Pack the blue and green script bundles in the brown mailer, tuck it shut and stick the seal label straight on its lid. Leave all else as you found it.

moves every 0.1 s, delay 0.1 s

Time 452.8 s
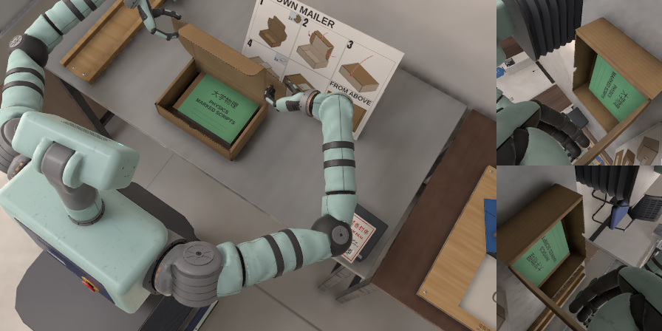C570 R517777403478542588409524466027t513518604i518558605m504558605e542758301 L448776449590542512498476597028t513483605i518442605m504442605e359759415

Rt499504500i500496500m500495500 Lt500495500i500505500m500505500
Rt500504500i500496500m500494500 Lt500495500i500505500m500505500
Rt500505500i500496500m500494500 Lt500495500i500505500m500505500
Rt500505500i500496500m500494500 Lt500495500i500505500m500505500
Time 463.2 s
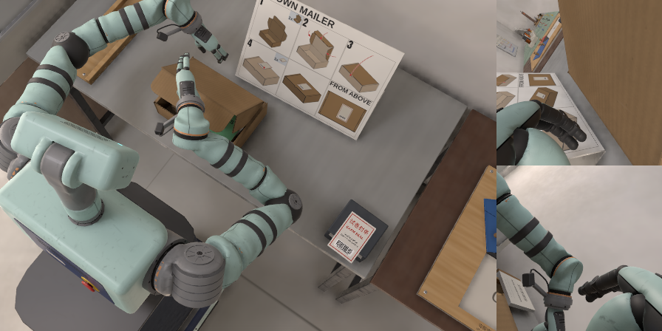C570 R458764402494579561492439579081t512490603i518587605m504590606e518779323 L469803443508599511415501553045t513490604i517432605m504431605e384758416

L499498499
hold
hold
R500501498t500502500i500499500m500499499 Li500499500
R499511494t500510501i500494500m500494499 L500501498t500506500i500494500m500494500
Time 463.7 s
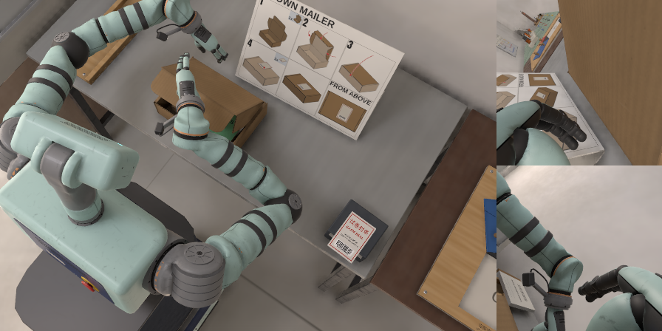C570 R458764402494579561492439578081t512490603i518587605m504590605e518779322 L469803443508599511415501553045t513490604i517432605m504431605e384758416

R498521491t500515501i500489500m500488500e502512487 L500504497t500512500i500488500m500489500
R499525492t500514500m500487500e503512485 L501507495t500516500i500487500m500485500
R501525496t500511500i500490499m500487500 L501510494i500489500
R503521501i500495500m500490500 L501513493
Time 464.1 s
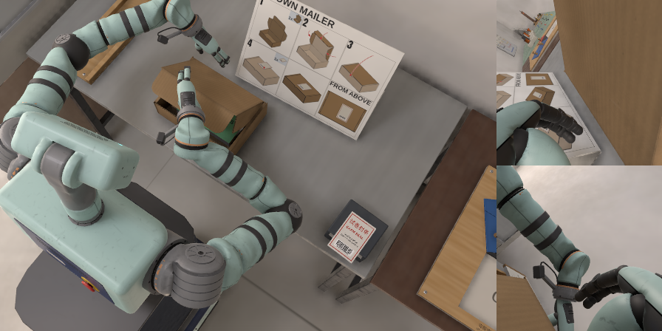C570 R458775399494579561492438578056t512506604i518574605m504575605e518785316 L469806442508599511415501553075t513505604i517417606m504417605e384760416

R505517504i500494500m499495500 L501513492
R506516505t501505500i500497500m499500500 L500510492
R505517503t500514499i500492500m500498500 L500507493
R502520500t500521497i500488499m500495499 L499504495
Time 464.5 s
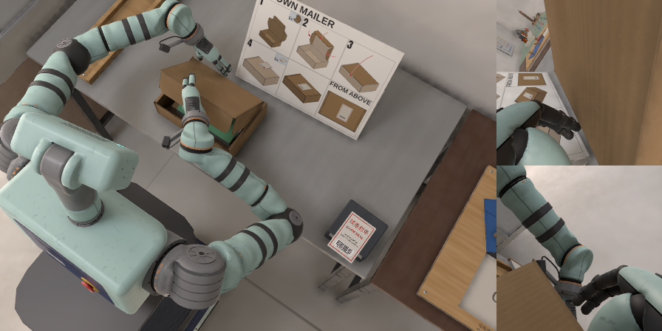C570 R459782400494579561492439579044t515513604i518568605m503571605e519787312 L470812439508599511415501553079t513507604i517415606m504415605e384763415

R500522497t498497500i500501500m500498500 L499501496
R499521496e500507489 Li501500500
R498519496t496489501
R498517496t496493500i500501500 Lt502499501
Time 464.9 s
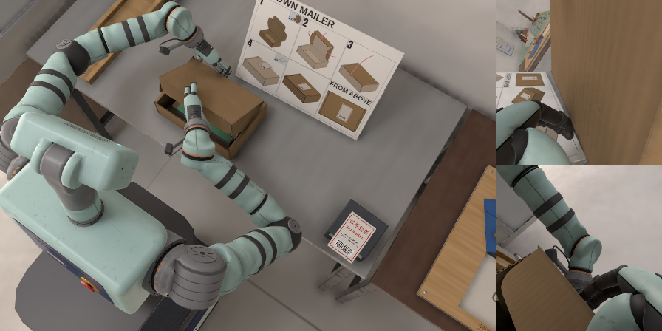C570 R459791399494579561493438578046t515510604i518570605m503568605e518791307 L470812439508599511415501552079t511507604i516415606m504415605e383763415

R498516495t496496500 Li502499499
R498514496t497500500 Lt503499500
R498513497t498509500i500494500m500498500 Lt504498501i503499500
R499511497 Li503498500
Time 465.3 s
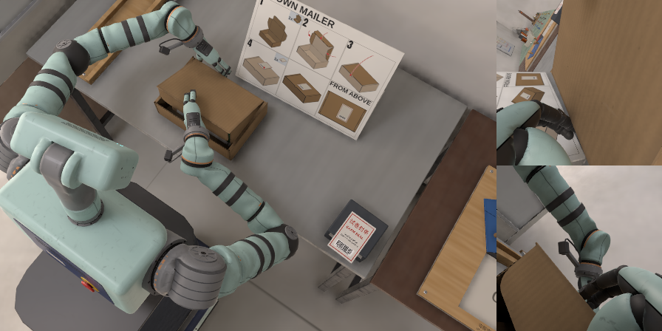C570 R458798397494579561493438578050t514507605i518571605m503568605e516795304 L470812439508599511415501552078t511506604i517416605m504415605e383763415

R498508495t499510499 Li503498500
R492505489t499508499 Lt504498501
R488503484m500497499e495507494
R489507486t498504500e496505494
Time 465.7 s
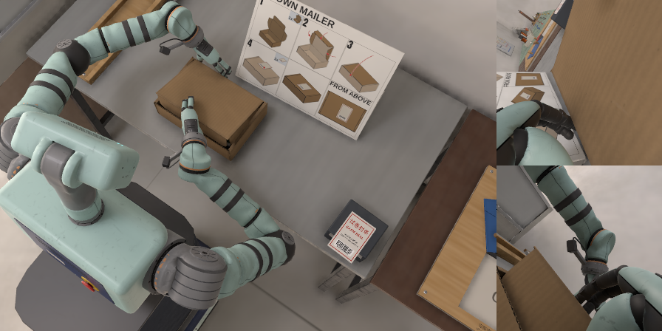C570 R455801393494579561493438578042t514514604i517569605m503567605e514798301 L470812439508599511415501553079t514507605i519414605m504415605e383764415

R494513492t499505500i500493500m500496500
R497515496t499495500i501500500m500502500
R498515497i500501500m500503501 Lt501499500
R499508498i500502500
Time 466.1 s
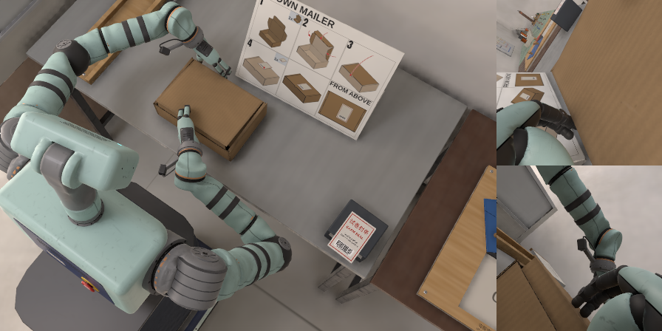C570 R453807391494579561493438578043t513513604i518568605m503568605e513800297 L470812438508599511415501553078t514505605i519414605m504415605e383764415

Lt500501500i499500500
R500499499m501501500
R500501499m501500500 Lt499501500i499501500
R499508499
R498513499 Lt499500500
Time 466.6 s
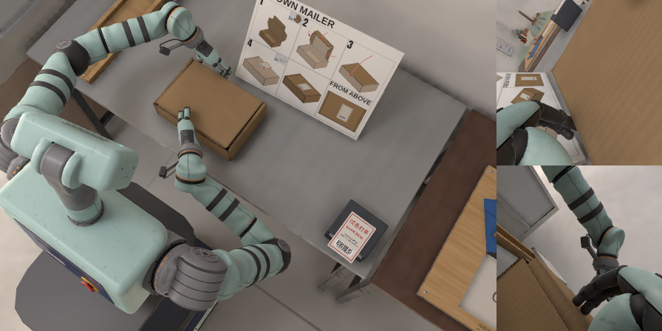C570 R453809391494579561492438578047t513510604i518569605m504570606e512801296 L470812438508599511415501553078t513506605i518415605m504415605e383764415

R499508499 L500498499500499500500
R499502499m500498499
Ri501499500
hold
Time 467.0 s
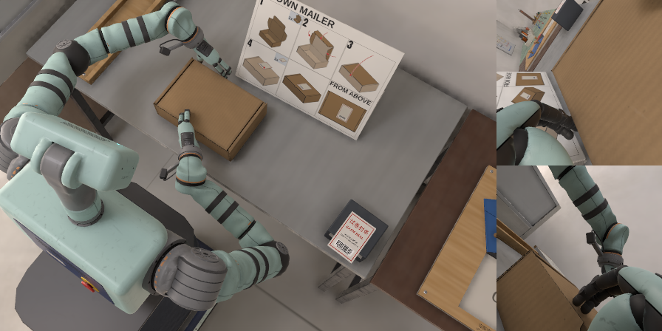C570 R452812391494579561492438578047t513510604i518569605m504571605e511802295 L470812438508599511415501552078t513506605i518415605m504415605e383764415

Rm500496500e498502498
Ri500498500e484513488
Re469522479
Rm500496500e461523477
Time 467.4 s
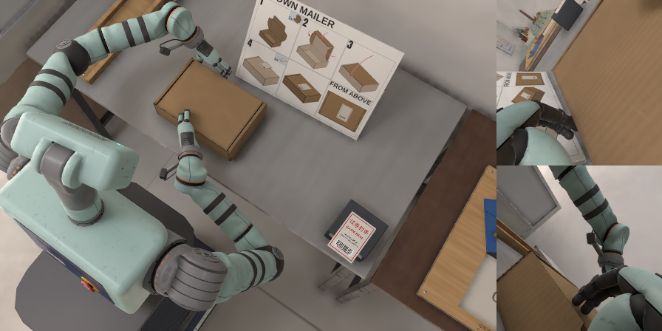C570 R452812391494579561492439578046t513510604i518569605m504570605e504807290 L470812438508599511415501552078t513506605i518415605m504415605e383764415

Re457520478
Rm500496500e455517481
R501497499e466511487 L499497500
R501494497e485504495 L500494502
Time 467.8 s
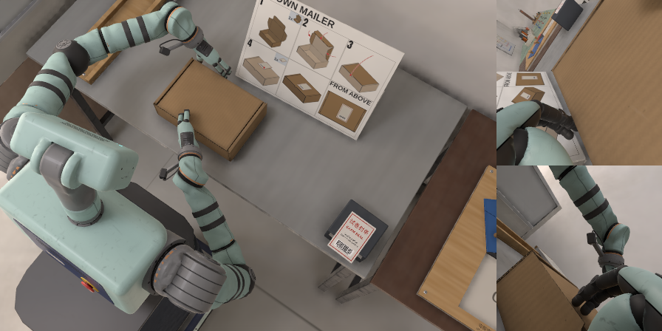C570 R452812391494579561492439579045t513510604i518568605m504568605e487814282 L469812438508599511415501552078t513506605i518415605m504415605e383763415

R503488495i500501500 L499490505
R506481492m500501500 L495485508
R512475489m500502500 L488479512
R518471487501501500500 L480475515501501500500
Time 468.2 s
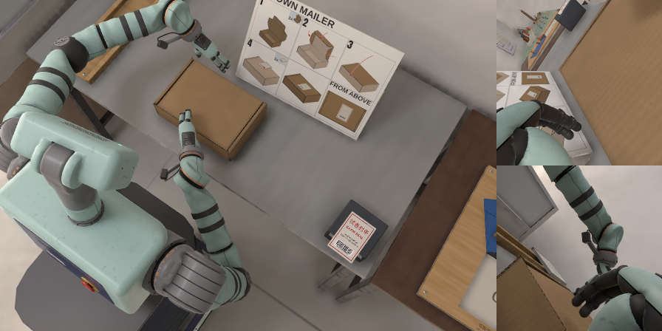C570 R455805388494579561492439579045t513510604i518568605m504567605e489814281 L467806443508599511415501552078t513506605i518415605m504415605e382760416

R526473485502502500500m500502500 L473475514503502498500
R534478483502504499500m500501500 L467479510506505495500
R539485482503506499500 L465485505509508491500
R543492482505507500500 L465491499513511488500
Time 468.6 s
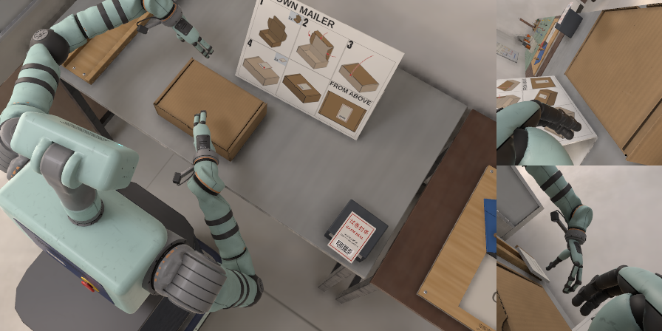C570 R470795381498577564496436577046t513510604i518569605m504568605e497812275 L454797448517597519419503558078t513506605i518415605m504415605e367756417

R546497483506508499500 L466495494516514486500
R547500483506509499500 L467497491517516485500
R548501482506510499500 L468499491518516484500
R547501482506510499500 L468500491518516483500
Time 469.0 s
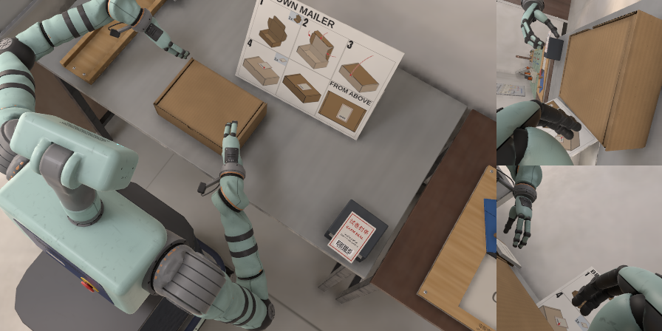C570 R491795374506571570505430571046t513510604i518569605m504568605e503808260 L440796446544582537435501576078t513506605i518415605m504415605e345759410

R547501482506510499500e502492472 L470501492517515484500
R547501482506510499500e499492474 L473501494515514486500
R545502479506510499500e493494475 L480500495512511490500
R541502475506510499500 L487500496508506493500
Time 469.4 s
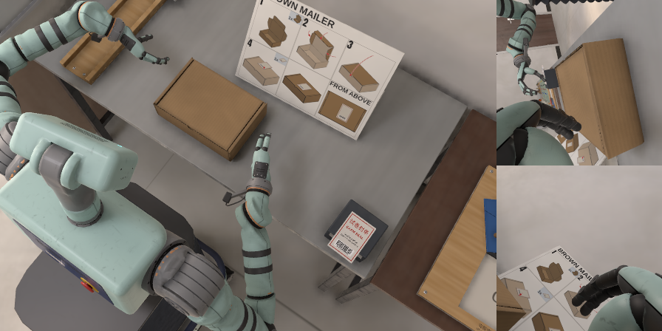C570 R512795366517565574514424563046t513510604i518569605m504568605e503804247 L429795443567561542451494587078t513506605i518415605m504415605e332763402

R535503469505510499500 L493500497504503496500
R528503463504509499500
R523503457503509498500
R519503453503509498500
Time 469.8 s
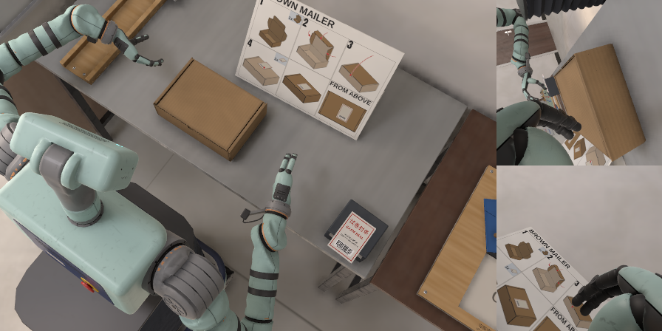C570 R525796350528560575520420556046t513510604i518569605m504568605e494800233 L427796443570557542453493588078t513506605i518415605m504415605e330764400

R517504452503509498500
R516504452503509498500
R516504451503509499500
R516504451503509499500
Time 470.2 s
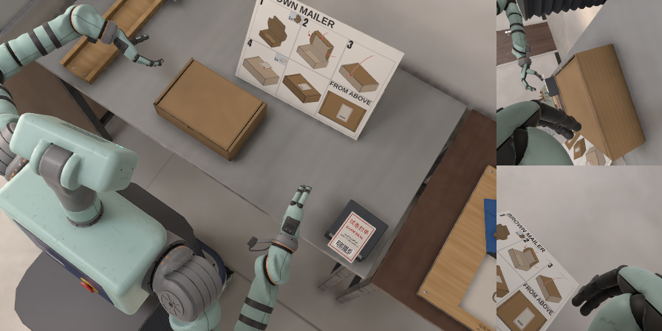C570 R533797329538556574525417550046t513510604i518569605m504568605e479794220 L427796442570557542453493588078t513506605i518415605m504415605e331764400

R516504451503508499500
R517504451503508498500
R518506453503508498500
R519510456502508499500
